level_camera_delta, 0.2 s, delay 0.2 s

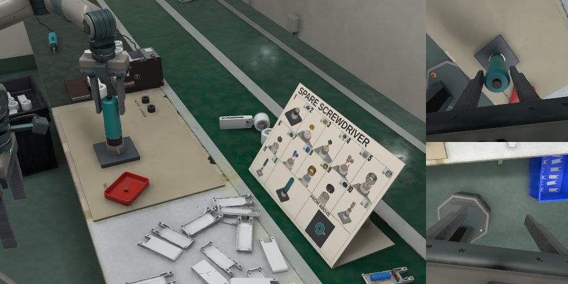R -386 660 714, 0 100 0, 19 0 -98, 128. L -297 727 1244, 0 100 0, 100 0 -9, 58. Base. Camera 897, 0 56 83, 100 0 0

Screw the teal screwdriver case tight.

R500500500 L500500500500499500460 B500500500
